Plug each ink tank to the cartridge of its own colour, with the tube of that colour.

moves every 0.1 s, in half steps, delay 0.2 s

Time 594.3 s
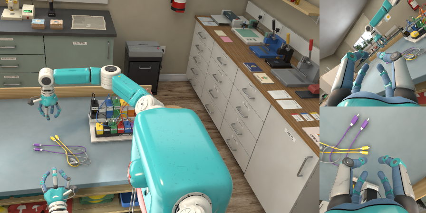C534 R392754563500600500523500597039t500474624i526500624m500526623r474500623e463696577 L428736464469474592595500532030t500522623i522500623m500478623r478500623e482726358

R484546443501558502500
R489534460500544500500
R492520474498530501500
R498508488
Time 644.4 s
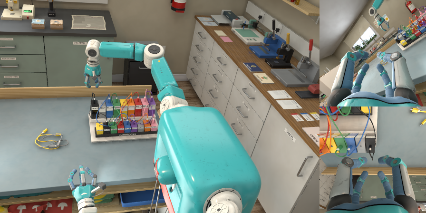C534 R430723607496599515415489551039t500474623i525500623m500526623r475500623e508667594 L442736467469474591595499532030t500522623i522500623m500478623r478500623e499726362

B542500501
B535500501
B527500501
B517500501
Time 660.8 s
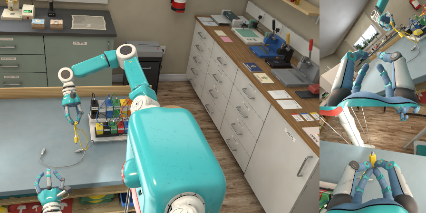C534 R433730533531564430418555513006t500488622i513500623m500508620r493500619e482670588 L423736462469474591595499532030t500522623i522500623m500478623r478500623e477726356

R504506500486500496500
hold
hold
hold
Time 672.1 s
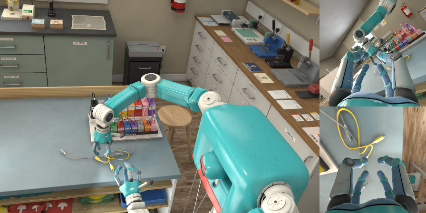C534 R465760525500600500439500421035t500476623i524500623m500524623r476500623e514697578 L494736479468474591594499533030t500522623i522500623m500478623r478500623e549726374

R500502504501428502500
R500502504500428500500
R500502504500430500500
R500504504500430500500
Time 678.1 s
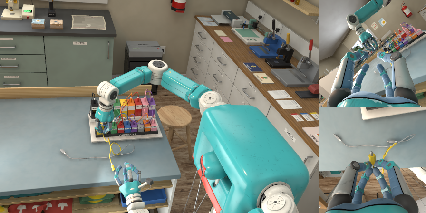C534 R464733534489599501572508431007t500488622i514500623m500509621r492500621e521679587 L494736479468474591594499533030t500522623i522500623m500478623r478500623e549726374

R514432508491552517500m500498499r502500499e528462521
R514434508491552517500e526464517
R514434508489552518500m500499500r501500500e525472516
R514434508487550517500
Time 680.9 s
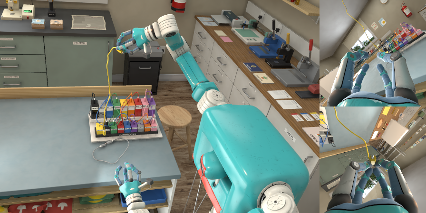C534 R477634548415551513454417531008t500488623i514500623m500509621r491500621e541653594 L494736479468474591594499533030t500522623i522500623m500478623r478500623e549726374

R503492501497502502500
hold
hold
hold
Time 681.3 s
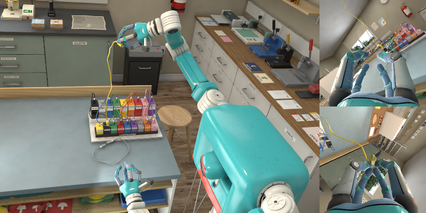C534 R478632549414550513458417537008t500488623i514500623m500509621r491500621e540653594 L494736479468474591594499533030t500522623i522500623m500478623r478500623e549726374

hold
hold
hold
hold
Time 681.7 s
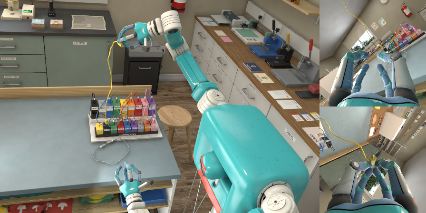C534 R478632549414550513457417537008t500488623i514500623m500509621r491500621e540653594 L494736479468474591594499533030t500522623i522500623m500478623r478500623e549726374

hold
hold
hold
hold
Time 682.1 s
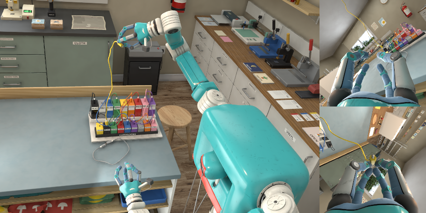C534 R478632549414550513457417537008t500488623i514500623m500509621r491500621e540653594 L494736479468474591594499533030t500522623i522500623m500478623r478500623e549726374

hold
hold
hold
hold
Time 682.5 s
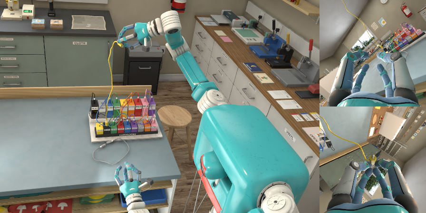C534 R478632549414550513457417537008t500488623i514500623m500509621r491500621e540653594 L494736479468474591594499533030t500522623i522500623m500478623r478500623e549726374

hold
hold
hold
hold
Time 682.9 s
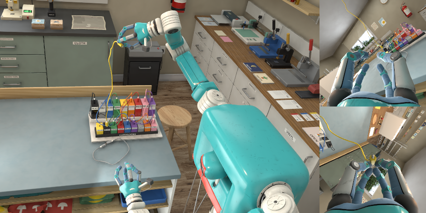C534 R478632549414550513457417537008t500488623i514500623m500509621r491500621e540653594 L494736479468474591594499533030t500522623i522500623m500478623r478500623e549726374

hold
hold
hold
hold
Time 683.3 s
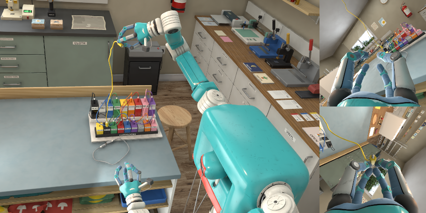C534 R478632549414550513457417537008t500488623i514500623m500509621r491500621e540653594 L494736479468474591594499533030t500522623i522500623m500478623r478500623e549726374

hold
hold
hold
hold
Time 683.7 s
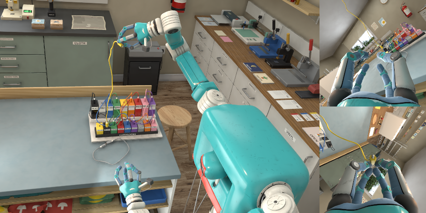C534 R478632549414550513457417537008t500488623i514500623m500509621r491500621e540653594 L494736479468474591594499533030t500522623i522500623m500478623r478500623e549726374

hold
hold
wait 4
R489512485497498495500
R473526469493498488500
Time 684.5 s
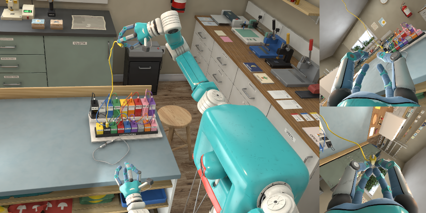C534 R478632549414550513457417537008t500488623i514500623m500509621r491500621e540653594 L494736479468474591594499533030t500522623i522500623m500478623r478500623e549726374

R455544450489496481500
R442558434486494476500
R436564428484494472500
R438568427483492470500
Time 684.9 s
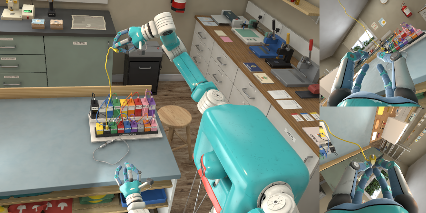C534 R470639540420560508448425540008t500488623i514500623m500509621r491500621e531654588 L494736479468474591594499533030t500522623i522500623m500478623r478500623e549726374

R454578434486494471500e455520461
R474590446488494470500e468524477
R508598470493496472500
R538604490500498475500 L501496506
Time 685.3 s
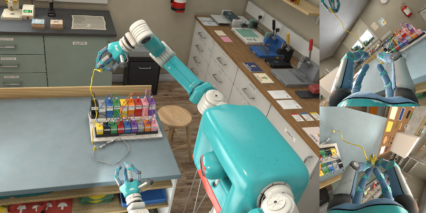C534 R459657525436576497431443545008t500488623i514500623m500509621r492500621e520658579 L494736479468474591594499533030t500522623i522500623m500478623r478500623e549726374

R550606504504500475500 L497492523
R550606511506502474500 L489484545
R540608518514504472500 L476476576
R533612525521504468500 L468470598498500501500
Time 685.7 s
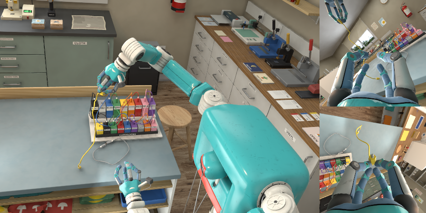C534 R466681523452588496420459544008t500488623i514500623m500509621r492500621e522666584 L493735482468474591594499533030t500522623i522500623m500478623r478500623e547725378

R527612528524504466500 L468468601
R523608528526506465500e486528492 L472472589
R524600521525506467500e483522487 L481478568
R522584510522504474500e484512484 L488484544
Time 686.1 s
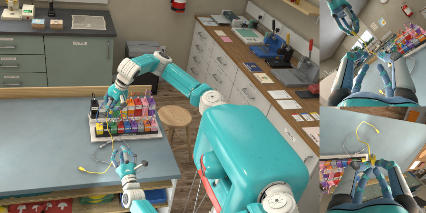C534 R474709529478597515413474542008t500488623i514500623m500509621r492500621e520673584 L486729505469474591595500532030t500522623i522500623m500478623r478500623e542722399

R518554492512502484500 L494490522
R516524475
R510504481
R505498493500500500500
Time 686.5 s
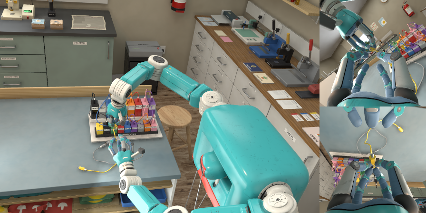C534 R478722529491597525411482541008t500488623i514500623m500509621r492500621e516675580 L484727511468474591595499533030t500522623i522500623m500478623r478500623e542720406

hold
hold
hold
hold
hold
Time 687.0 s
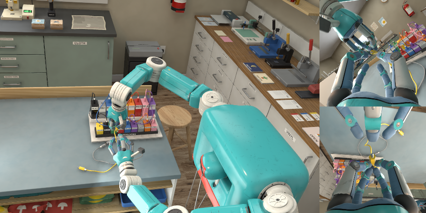C534 R478722527492597525411482541008t500488623i514500623m500509621r492500621e516675579 L484727511468474591594499533030t500522623i522500623m500478623r478500623e542720406

R510500478518502508500e479486468 L502496499499500503500
R519504457533504513500e461472432
R520506450524502509500e468476440
R515506462e483482462
R511504480e493484479
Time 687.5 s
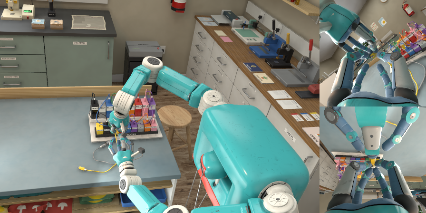C534 R481724519486591540413470539008t500488623i514500623m500509621r492500621e510671569 L484727510468474591594501533030t500522623i522500623m500478623r478500623e542720406

R507502489e497486486 Lt500496500i496500500m500504500r504500500
R505500493t500503498i494500497m500499499 Li495500500m500505500
R502500496t500504498i493500497m500498499r502500499 Lt500496500i495500500r505500500
Rt500505497i491500496m500497498r503500498 Lt500496500i495500500m500507499r505500500
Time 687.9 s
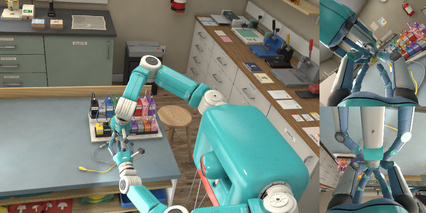C534 R482724517486591540413470539008t500488623i514500623m500509621r492500621e509668566 L484727510468474591594500533027t500519623i519500623m500479624r480500623e542720406

Rt500508496i488500494m500494497r506500496 Lt500496500i495500500m500507499r505500500
Rt500509496i487500493m500493496r507500496 Lt500496500i495500500m500507499r505500500
Rt500510495i486500492m500492496r508500496 Lt500496500i495500500m500508499r505500500
Rm500492496r508500496 Li495500500m500503499r505500500
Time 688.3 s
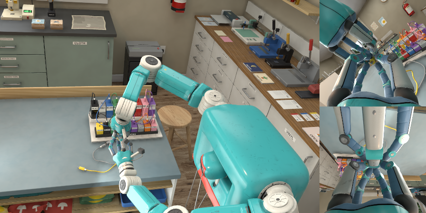C534 R482724517486591539413470539006t500487623i512500623m500507620r493500620e509668566 L484727510468474591594500533020t500515623i514500623m500481625r485500623e542720406

Rm500493496r507500496 Lt500501500r505500500
Ri487500493m500494497r506500497 Lt500498499i496500498m500508497r503500498
Rt500509496i488500493m500495497r505500497 Lt500493497i490500494m500515494r509500495
Rt500508496i489500494m500496498r504500498 Lt500489494i484500490m500520490r515500491
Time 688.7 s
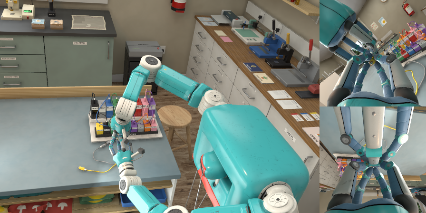C534 R482724517486591539413470539006t500487623i512500623m500507620r494500620e509668566 L484727510468474591594500533019t500514623i512500624m500482625r488500624e542720406

R501498502i490500494 Lt500489494i483500490m500521489r517500490
R501494502t500507496i491500494m500497498r503500498 Lm500517491
R501490502t500505497i492500495m500499499r501500499e502486496 Lt500493497i488500494m500505498r511500494
R500490500t500502498i495500497m500502500r498500500 Lr511501494
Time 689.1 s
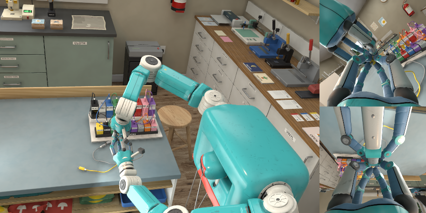C534 R482724517486591539413470539006t500488623i513500623m500507620r494500620e509668566 L484727510468474591594500533009t500512622i510500623m500489622r489500623e542720406

Rt500497500i502500499m500508502r492500502 Lt500493496i488501494r512501493
Rt500493501i506500500m500511503r488500503 Li488501494r512501494
R503496501t500493501i507500500m500510502 Li488502494r512502494
Rt500494501 Li488502493r512502493
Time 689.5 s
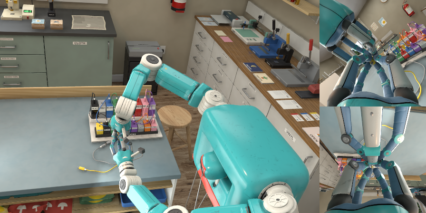C534 R482723517486591539413470539019t500483623i516500623m500515622r485500622e509666566 L484727510468474591594501533010t500512622i511500623m500488622r489500623e541720406

Rt500497500 Li488502493r512502493
Ri501500500r498500500 Li488502493r512502493
R503498501497500499500t500496500i503500500m500504500r496500500 Lt500492496i488503494m500505498r512503493
R500498504483500494500t500497500r496500500 Li488503494r513503493
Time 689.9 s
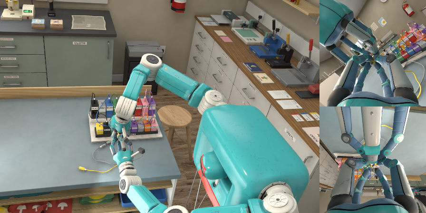C534 R482723517486591539413470539027t500479623i520500623m500520623r480500623e509666566 L484727510468474591594501533010t500512622i510500623m500488622r489500623e541720406

R499498510464500488500 Li488503494r513503493
R497502515443500481500 Li488503493r513503493
R496502518431498475500 Li488503493m499504498r513503493
R496502521425498474500 Li488503494r513503493
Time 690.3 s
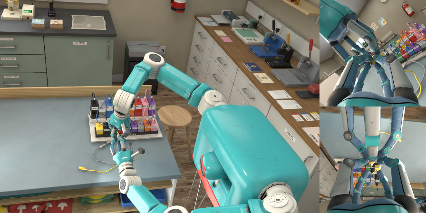C534 R482724518495599515411488544033t500476623i523500623m500523623r477500623e515668576 L484727510468474591594501533010t500512622i511500623m500488622r489500623e541720406

R496502518423498474500 Li488503494r513503493
R497504515422498473500 Li488504494m499504499r513504493
R497506511422498473500 Lt500491496i488504494m499504499r513504493
R498506505421500474500 Lt500491495i488504493r513504492
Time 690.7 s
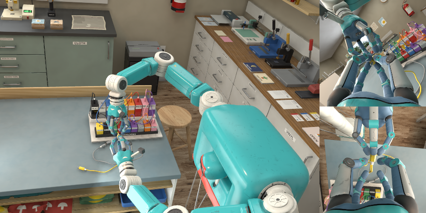C534 R481725520515590459413531537033t500476623i523500623m500523623r477500623e527675592 L484727510468474591594501533010t500511622i511500623m500488623r489500623e541720406

R502506499421500474500e511550515 Li488504493m499504498r513504492
R503506494426500475500e504570507 Li488504493m499504498r513504492e501502502
R504506491432500477500e503598501 Li488504493m499504498r513504492
R506508487449500483500e505592497 Li488504494m499503499r513504493
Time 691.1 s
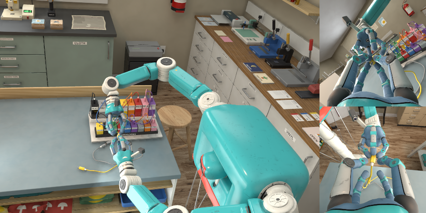C534 R481726520528549418422562510033t500476623i523500623m500523623r477500623e530687596 L484727510468474591594501533010t500511622i510500623m500488623r489500622e542720406

R508506482468500488500t500504500i496500500m500497500r504500500e506566494 Lt500491495i488504494m499503499r513504493
R510500485485500495500t500505500m500496500r505500500 Li488504494m499503499r513504493
Rt500505500i496500500m500496500r505500500 Li488504494m499503499r513504493
R502498499t500505500i495500500m500496500r505500500 Li488504494m499504499r513504493
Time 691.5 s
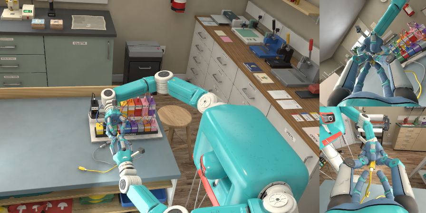C534 R482727517532522408428569492028t500479623i521500623m500521623r479500623e531701595 L484727510468474591594501533010t500511622i511500623m500487623r489500623e542720406

Rt500505500i495500500m500496500r505500500 Li488504494m499504499r513504493
Rt500505500i495500500m500496500r505500500 Li488504493m499504498r513504492
Rt500505500i495500500m500495500r506500500 Li488504493m499504498r513504492
Rt500505500i495500500m500495500r506500500 Li488504494m499503498r513504493
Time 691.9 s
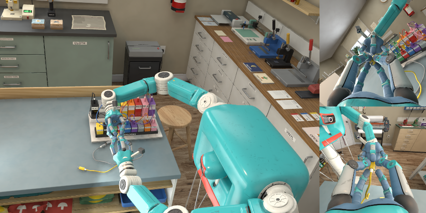C534 R482727516532522408428569492018t500485623i515500623m500517623r485500624e531701595 L484727510468474591594501533010t500511622i511500623m500488623r489500623e542720406

Rt500505500i495500500m500495500r501500499 Li488504494m499503499r513504493
Rt500500499i495500500m500495500 Li488504494m499503499r513504493
Ri498500500m500497500 Li488504494m499504499r513504493
Rt500506497i494500496m500494496r510500496 Li488504494m499504499r513504493
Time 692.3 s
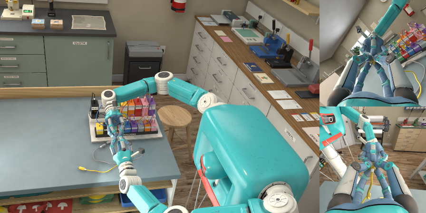C534 R482727516532522408428569492010t500489624i511500624m500513624r486500624e531701595 L484727510468474591594501533010t500511622i510500623m500487623r489500622e542720406

Rt500510496i490500494m500490494r516500494 Li488504494m499504499r513504493
Rt500510496i489500494m500490494r516500493 Li488504494m499504498r513504493
Rr514500493 Li488504494m499504498r513504493
Rm500489494 Li488504494m499504498r513504493
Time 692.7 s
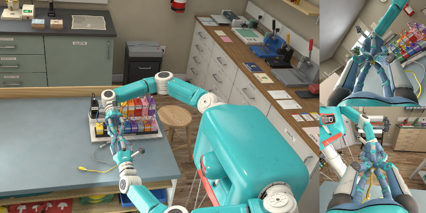C534 R482727516532522408428569492008t500490623i510500623m500511623r488500624e531701595 L484727510468474591594501533010t500511622i510500623m500488623r489500623e542720406

Li489504494m499504498r513504493
Li489504494m499504498r513504493
Li489504493m499504498r513504492
Rt500511494i486500492m499486492r518500490 Lt500493496i491503496m499503499r510503495
R503498501498498501500t500519488i475500482m499475482r529500480 Lt500498499i497501499m500501500r504501499
R502496503t500526480i466500469m499466470r537500467e504512500 L504498502502500499500t500501500i501500500m500499500r499500500
R496488518500500500500t500526480r537500467e505512502 Lt500502500i502500500m500498500r498500500
R488480539505500502500e506504503 Lt500503500i503500500m500497500r497500500
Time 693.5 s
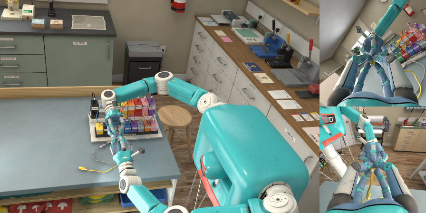C534 R482727516532522408428569491007t500491623i509500622m500511622r488500623e531702594 L484727510468474591594501533011t500512622i511500623m500487624r488500623e542720406

R474476568515500505500i468500471m499467471r538500466e501496502 Lt500504500i504500500m500496500r496500500
R466482586527500508500m499467471e499496498 L502498496t500507501i509500500m500493500r492500500
R459500594546502513500e491480496 L509502479t500507501r492500500
R457518594561504518500t500528476i465500466m499464465r541500460 L516510456r494500500
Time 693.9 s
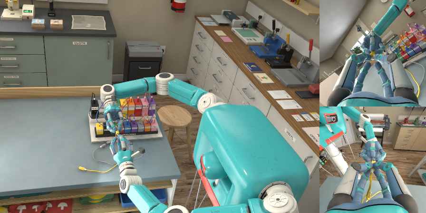C534 R478723527531530410426567496006t500491622i507500622m500510622r488500623e531702595 L484727511468474591594500533019t500515622i515500623m500483624r485500623e542720406

R456524592566504520500t500531472i463500460m499461459r543500453 L526520425
R457526591566504520500t499533469i461500454m499459453r544500447 L535524404
R457528591567506522500i462500455m499460454r545500446 L536526401500502500500
R458532593568506523500t499532470m499460453 L533522412
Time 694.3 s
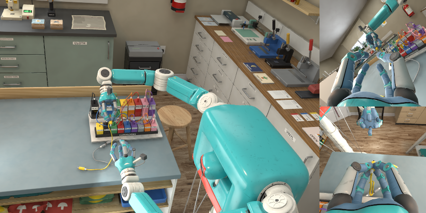C534 R468729548523569431419552526004t500492622i507500621m500510621r488500623e528693593 L488731499468474591594500533029t500521623i521500623m500479624r479500623e544725389

R458540593565506521500m499460454r545500448 L525516435
R458550588559504519500 L517510458
R465556575548502516500t499531471i462500456m499460454 L510504481
R471556562538500511500t499531471m499460454r545500447 L503500494
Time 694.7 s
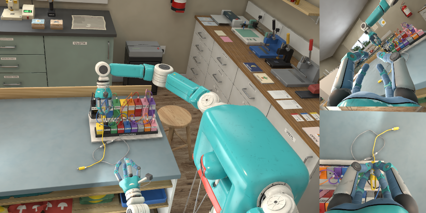C534 R458738569508596472415521548004t500492622i506500621m500510621r488500623e526690592 L494735481469474591595500533030t500522623i522500623m500479624r478500623e549726375

R481542543527500508500t499531471m499460454
R488528528517500506500t499529475i464500462m498461460r543500453
R496512514508500502500t500529474i464500460m500462460r543500455
R500502504503500501500t500525480i468500469m500466469r539500465
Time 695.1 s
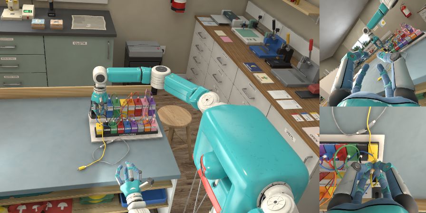C534 R452749582500600498414501551004t500492622i506500621m500510621r488500623e525692590 L494736480469474591595500532030t500522623i522500623m500479624r478500623e549726374

Rt500524481i469500471m500467471r538500467
hold
R503498501500498500500r538500466
R501496497502488499500
